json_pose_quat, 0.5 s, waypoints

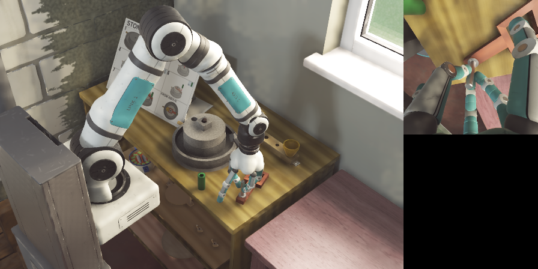R 448 -158 67, -8 1 -100, 24 -97 -3, 7, tips 0 -11 146, 89 -29 145, 7 9 146, -7 9 147, -90 -29 145. Base. Camera -381 -832 1199, 53 54 -66, 72 -70 0
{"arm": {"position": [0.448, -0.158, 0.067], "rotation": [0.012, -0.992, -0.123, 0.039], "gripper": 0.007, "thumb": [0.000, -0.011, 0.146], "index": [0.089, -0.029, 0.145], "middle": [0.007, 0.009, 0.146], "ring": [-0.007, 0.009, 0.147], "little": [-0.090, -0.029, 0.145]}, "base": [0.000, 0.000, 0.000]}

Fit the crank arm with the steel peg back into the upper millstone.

{"arm": {"position": [0.447, -0.157, 0.066], "gripper": 0.011, "thumb": [0.000, -0.014, 0.147], "middle": [0.009, 0.012, 0.147], "ring": [-0.009, 0.011, 0.147]}}
